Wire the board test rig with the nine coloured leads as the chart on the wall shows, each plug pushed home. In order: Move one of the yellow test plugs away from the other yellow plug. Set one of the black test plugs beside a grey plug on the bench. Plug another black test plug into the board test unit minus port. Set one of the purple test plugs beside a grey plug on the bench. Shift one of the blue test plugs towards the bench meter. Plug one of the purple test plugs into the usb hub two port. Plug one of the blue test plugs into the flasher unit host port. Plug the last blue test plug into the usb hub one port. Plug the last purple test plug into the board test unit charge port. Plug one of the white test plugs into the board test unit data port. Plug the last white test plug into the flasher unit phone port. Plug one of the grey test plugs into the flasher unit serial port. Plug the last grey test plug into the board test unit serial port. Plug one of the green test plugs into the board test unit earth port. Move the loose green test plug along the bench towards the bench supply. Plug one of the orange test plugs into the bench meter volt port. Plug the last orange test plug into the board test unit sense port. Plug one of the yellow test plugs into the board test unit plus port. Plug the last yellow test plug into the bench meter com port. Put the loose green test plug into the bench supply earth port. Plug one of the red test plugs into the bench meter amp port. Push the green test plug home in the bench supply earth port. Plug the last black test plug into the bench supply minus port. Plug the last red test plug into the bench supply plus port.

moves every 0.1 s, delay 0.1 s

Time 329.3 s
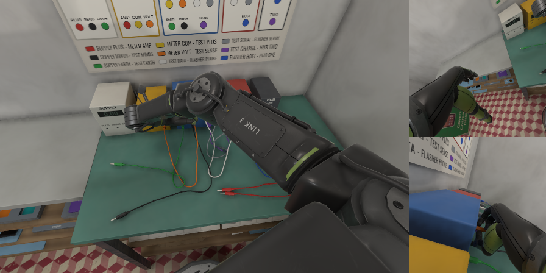C550 R490625381543578546587450503005t512532605i519558608m506545563r490543555l478542551e506563328 L392579258500600500550500413096t515512623i521394624m504394625r487393622l472396602e384553166 E471550

Rt506493502i499505500m500498507r500498507l501498506
R500498498t503502501m500499507r500499504
R498494496i500499500l500500503
R497489492t500505499r500500502l500500502
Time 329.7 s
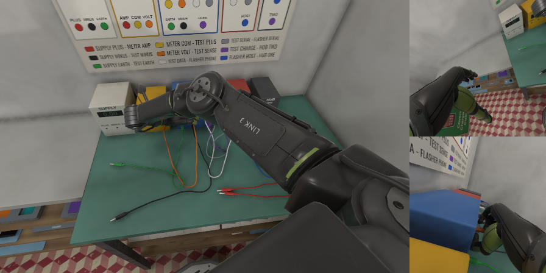C550 R490625381543578546587450503013t518526607i518565608m506543572r490540562l479539557e505563328 L391579257500600500550500413096t515512623i521394624m504394625r487393622l472396602e384553165 E471550

R500482484r500500502l500500502e505478504
R508477477499499501500e508463508
R520481477498496504500m500500501r500500502e524459513
R529489479496493507500l500500501e538464516
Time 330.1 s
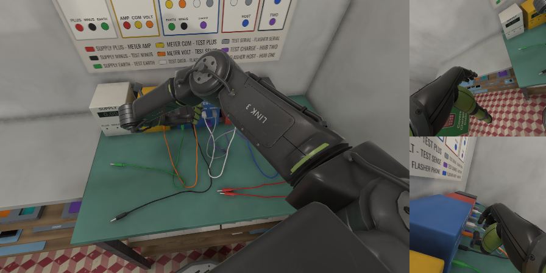C550 R491617373541578547587451506009t518530606i518565608m506543573r490540564l478540559e508553330 L391579257500600500550500413096t515512623i521394624m504394625r487393622l472396602e384553165 E471549

R535494480494491510500
R541498481492488512500r500500501
R546500481490486513500
R549502481489484513500
